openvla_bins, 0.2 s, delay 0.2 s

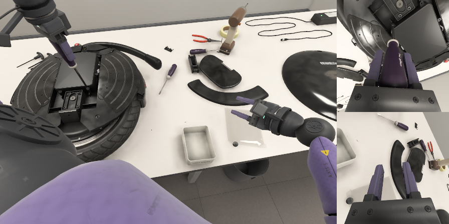R 202 -17 487, -58 -34 74, 29 -94 -21, 30. L -268 -155 441, 0 54 84, -81 -50 32, 32. Camera 571, 0 -55 -84

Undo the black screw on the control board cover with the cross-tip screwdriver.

128 129 127 128 128 128 113 128 128 127 129 170 194 4
